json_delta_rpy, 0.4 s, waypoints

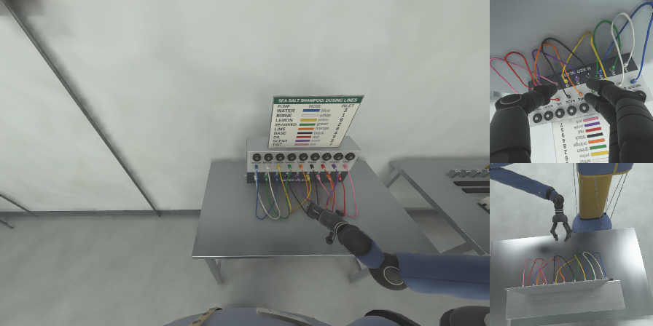R 542 -363 1064, 79 -4 -61, 24 94 25, 50, tips 0 -37 177, 15 35 178, -15 36 178. Base. Camera 136 -11 1745, 73 -1 -68, -1 -100 -1

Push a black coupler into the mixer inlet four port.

{"done": true}
